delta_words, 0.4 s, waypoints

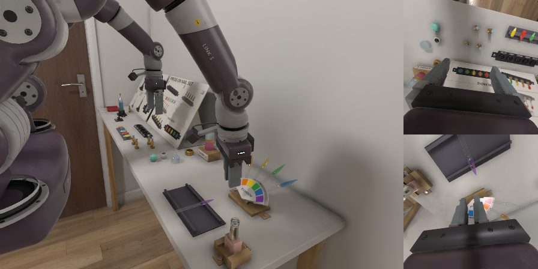R 86 283 486, 10 98 18, -26 -15 95, 18. L -186 215 910, 0 100 0, -50 0 87, 94. Base. Camera 1231, 1 33 94, 100 -4 0

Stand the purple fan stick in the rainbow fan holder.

R left 86 down 36 away 3 tipnear 13 ccw 13 tipleft 14 L right 0 tipaway 0 B500500500
